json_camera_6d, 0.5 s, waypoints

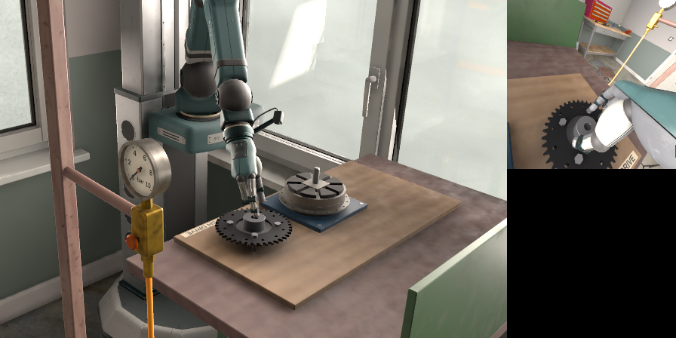R 10 74 1373, 26 90 34, -15 39 -91, 37, tips 15 11 124, 15 82 125, 6 44 74. Base. Camera 705, 4 -92 -40
{"arm": {"position": [0.010, 0.074, 1.373], "rotation": [0.952, -0.187, -0.243, -0.155, 0.392, -0.907], "gripper": 0.037, "thumb": [0.015, 0.011, 0.124], "index": [0.015, 0.082, 0.125], "middle": [0.006, 0.044, 0.074]}, "base": [0.000, 0.000, 0.000]}

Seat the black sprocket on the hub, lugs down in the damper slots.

{"arm": {"position": [-0.001, 0.105, 1.382], "rotation": [0.955, -0.175, -0.241, -0.158, 0.389, -0.908], "gripper": 0.037, "thumb": [0.015, 0.010, 0.124], "index": [0.016, 0.082, 0.125], "middle": [0.006, 0.044, 0.075]}, "base": [0.000, 0.000, 0.000]}
